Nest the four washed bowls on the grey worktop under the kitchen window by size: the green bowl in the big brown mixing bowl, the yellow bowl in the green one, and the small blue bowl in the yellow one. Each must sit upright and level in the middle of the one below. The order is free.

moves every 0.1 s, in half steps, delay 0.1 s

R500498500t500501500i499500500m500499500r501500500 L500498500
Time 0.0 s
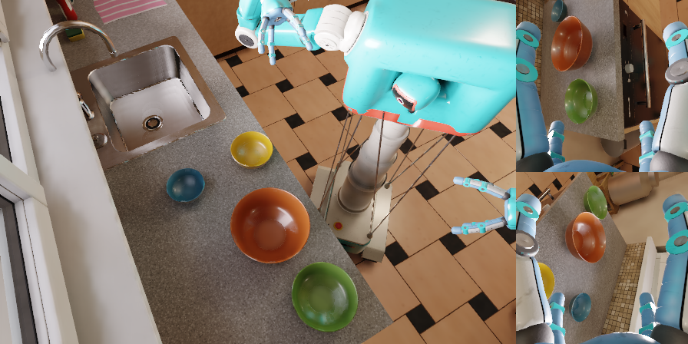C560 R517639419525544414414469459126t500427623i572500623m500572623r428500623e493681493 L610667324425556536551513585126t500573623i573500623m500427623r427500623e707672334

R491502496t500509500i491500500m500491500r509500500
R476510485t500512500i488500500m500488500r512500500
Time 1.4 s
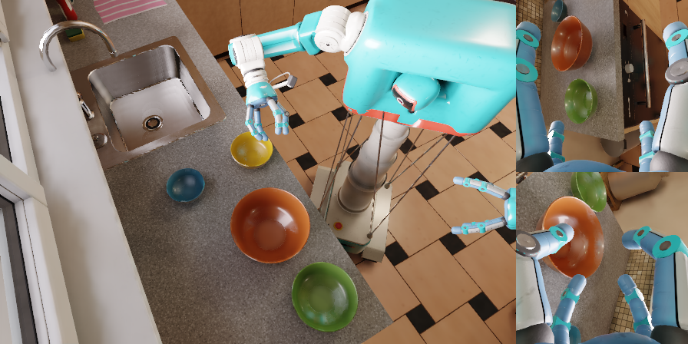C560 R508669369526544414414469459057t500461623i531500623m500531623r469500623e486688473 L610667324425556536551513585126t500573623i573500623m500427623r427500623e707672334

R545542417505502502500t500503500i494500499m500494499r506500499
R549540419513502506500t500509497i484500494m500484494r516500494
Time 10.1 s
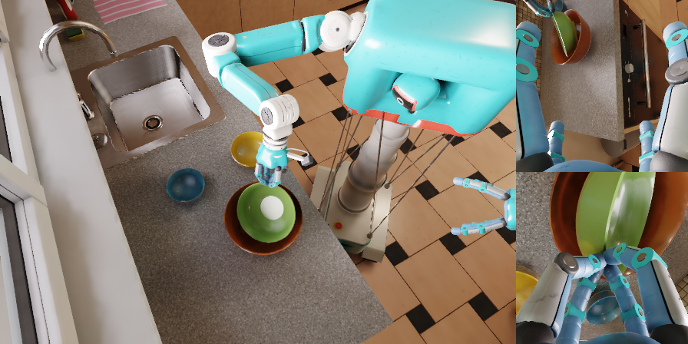C560 R505691354486591460408473472000t500496621i511500622m500510624r494500623e473654434 L610667324425556536551513585126t500573623i573500623m500427623r427500623e707672334

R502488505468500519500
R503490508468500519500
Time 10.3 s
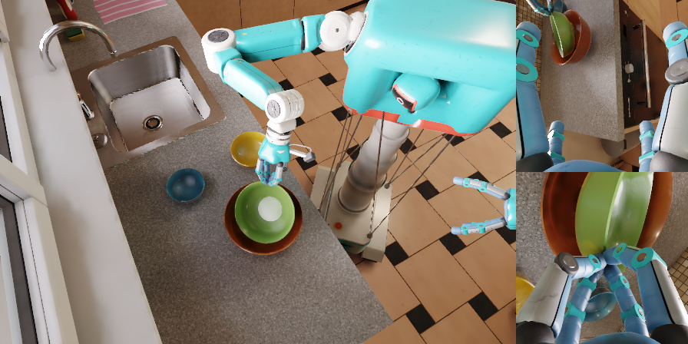C560 R505690354482586453409467474000t500497621i511500622m500510624r494500623e472654437 L610667324425556536551513585126t500573623i573500623m500427623r427500623e707672334

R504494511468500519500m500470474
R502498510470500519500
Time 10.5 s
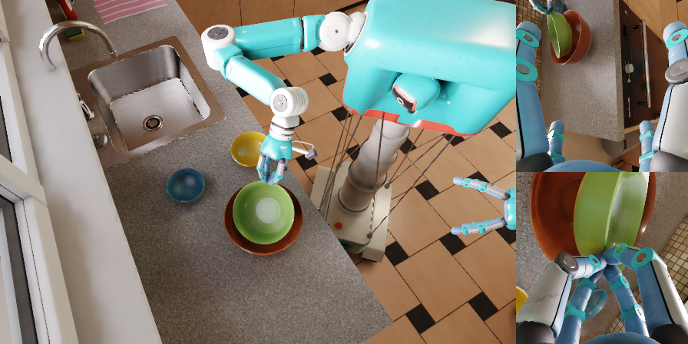C560 R505690354475579443412457479000t500497621i511500622m500510624r494500623e472654441 L610667324425556536551513585126t500573623i573500623m500427623r427500623e707672334

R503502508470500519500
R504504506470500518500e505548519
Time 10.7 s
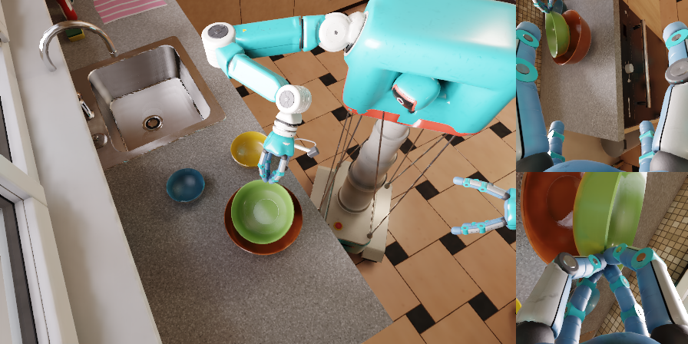C560 R505690355470570435416449484000t500497621i511500622m500510624r494500623e472656443 L610667324425556536551513585126t500573623i573500623m500427623r427500623e707672334

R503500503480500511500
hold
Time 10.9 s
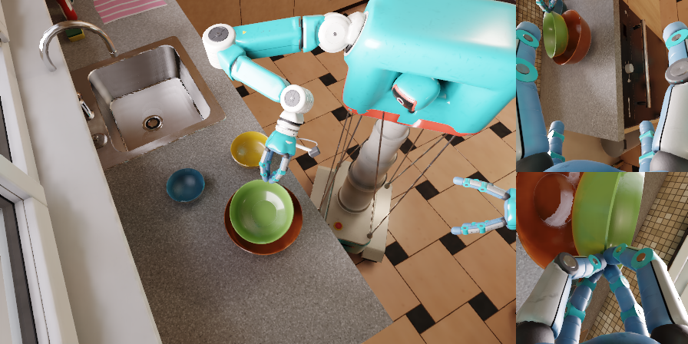C560 R506691355467562429419443488000t500497621i511500622m500510624r494500623e473661444 L610667324425556536551513585126t500573623i573500623m500427623r427500623e707672334

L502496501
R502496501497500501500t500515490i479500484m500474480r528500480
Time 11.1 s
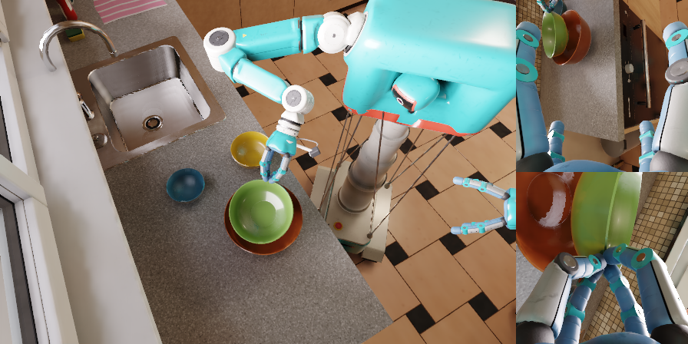C560 R505691355466561428419442489000t500497621i511500622m500510624r494500622e473661444 L610667324425556536551513585126t500573623i573500623m500427623r427500623e707672334

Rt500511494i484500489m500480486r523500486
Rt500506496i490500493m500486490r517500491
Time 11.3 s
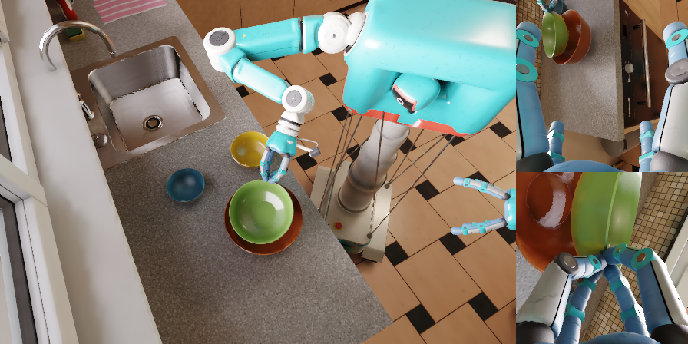C560 R505691355466560428419442490000t500497621i511500622m500510624r494500622e473661444 L610667324425556536551513585126t500573623i573500623m500427623r427500623e707672334

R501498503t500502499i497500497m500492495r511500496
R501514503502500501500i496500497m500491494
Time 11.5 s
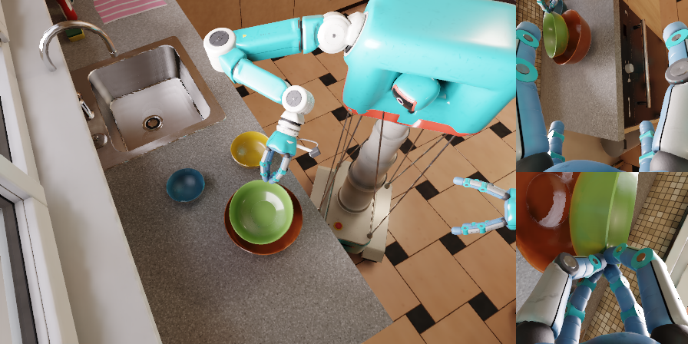C560 R505691355466560428419442490001t500497621i512500623m500511624r494500623e473661444 L610667324425556536551513585126t500573623i573500623m500427623r427500623e707672334

R503534503506498501500t500504499r512500494
R504550502513498499500t500505498i496500498m500493496r514500493
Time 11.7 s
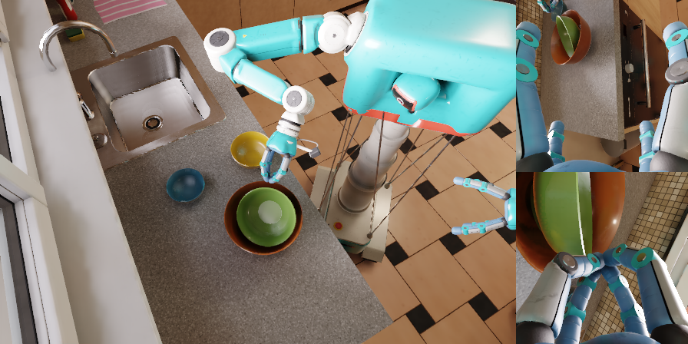C560 R505693355466561429420442489000t500495622i510500621m500507622r493500624e473663444 L610667324425556536551513585126t500573623i573500623m500427623r427500623e707672334

R504554502513498499500t500501501i501500502m500500501r504500498
R504532502t500502501i500500502m500498502r504500499
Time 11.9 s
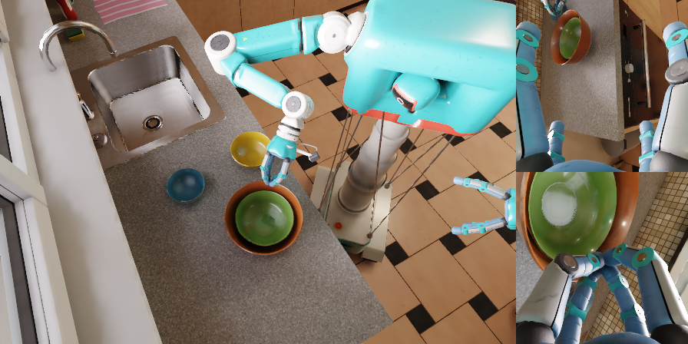C560 R506699355467565432419443485000t500495622i510500621m500507622r493500625e474666443 L610667324425556536551513585126t500573623i573500623m500427623r427500623e707672334

R501508503502500501500i499500502
Ri496500500m500496500
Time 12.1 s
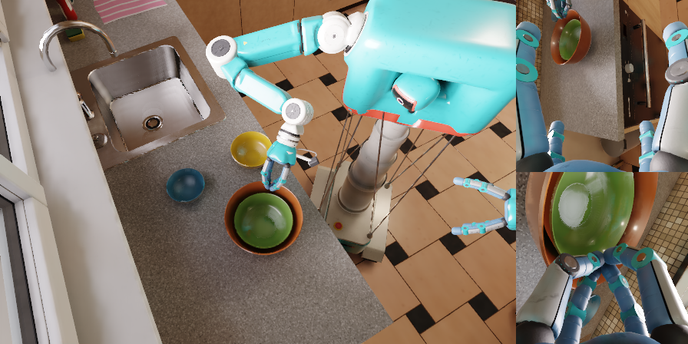C560 R506702355467566433419443484000t500495624i511500623m500508624r492500625e474667443 L610667324425556536551513585126t500573623i573500623m500427623r427500623e707672334

Ri495500500m500495499
R498494505502498501500t500495499i500500499m500504499r498500498
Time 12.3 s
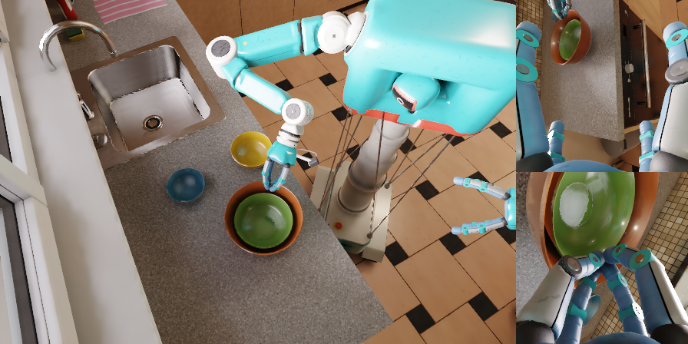C560 R506702355466566433420443484000t500495624i510500624m500507624r491500626e474667443 L610667324425556536551513585126t500573623i573500623m500427623r427500623e707672334

R494486519507492499500t500486500i509500499m500512499r489500498
R488480536512486497500t500481499i517500499m500521499r479500499
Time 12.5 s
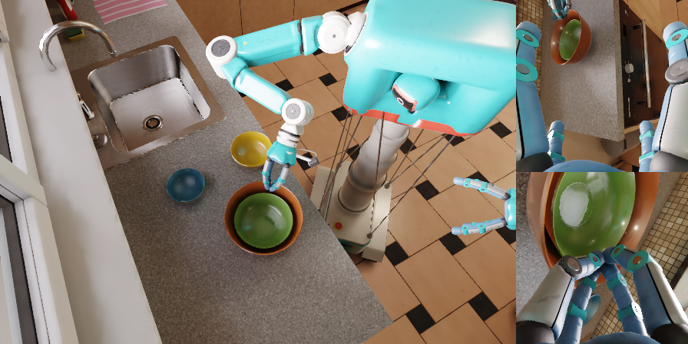C560 R505702356467567433420443482001t500493624i510500624m500508624r490500625e473663445 L610667324425556536551513585126t500573623i573500623m500427623r427500623e707672334

R481480557517480496500t500482499i518500500m500520500r481500499
R477484571519476495500t500487499e503380587
